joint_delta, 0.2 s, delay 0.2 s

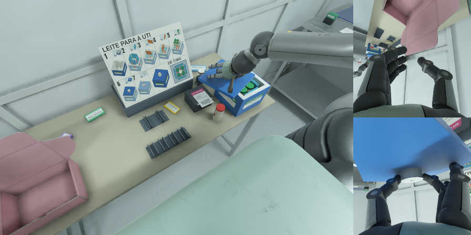R joints 100 87 -119 111 -47 -39 51, 520 -570 237, 51 -39 -77, 62 78 2, 42, tips 0 -32 144, 23 83 143, 0 28 146, -23 82 144. L joints 89 102 -79 110 -62 33 -32, 459 442 413, 44 -56 -70, 79 62 0, 24, tips 0 21 145, 23 -20 147, 0 -20 147, -23 -20 147. Torso joints 920. Base. Camera 114 -38 786, 48 -30 -82, -53 -85 0

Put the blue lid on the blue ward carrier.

R466525518408531485524485t500527491i500498501m500461484r500500500 L500500500499500500500499t500500500i500500500m500500500r500500500 B500500500
